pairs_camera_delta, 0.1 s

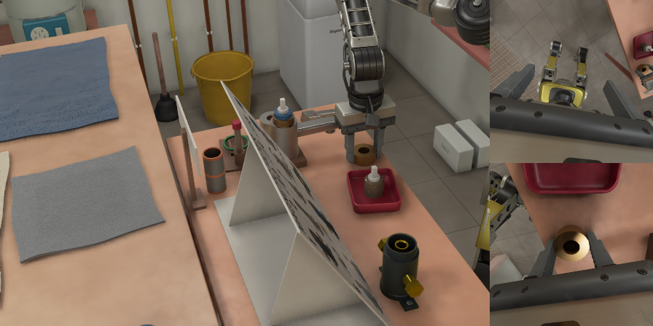R 246 -20 1419, 8 80 59, -97 20 -15, 49. L 535 -176 1004, 8 80 59, -86 -25 45, 110. Base. Camera 855, -8 -80 -59

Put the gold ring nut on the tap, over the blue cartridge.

R: position x=-2 y=-24 z=-18 rotation rx=-0.3 ry=-3.6 rz=-2.7 grip=-10 | base forward=+0 left=+0 turn_left=+0.0
